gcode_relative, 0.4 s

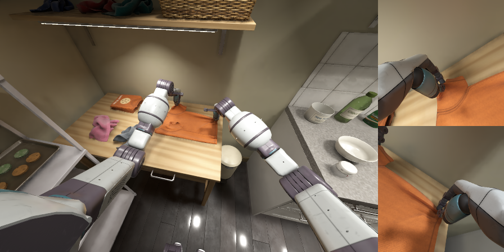R 828 -38 866, 7 1 -100, 100 1 7, 0, tips 23 55 150, 30 70 154, 6 66 152. L 902 271 897, 6 1 -100, -100 0 -6, 0, tips 23 -54 151, 29 -71 155, 6 -66 153. Base. Head 12 48. Camera 150 16 1508, 66 14 -74, 21 -98 0

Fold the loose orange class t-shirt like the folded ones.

T1 G91 G1 X-6.7 Y0.2 Z5.8 A-0.2 B-5.4 C-0.2 S0.0
T2 G91 G1 X-26.0 Y0.7 Z24.4 A-0.1 B-3.8 C0.0 S0.0
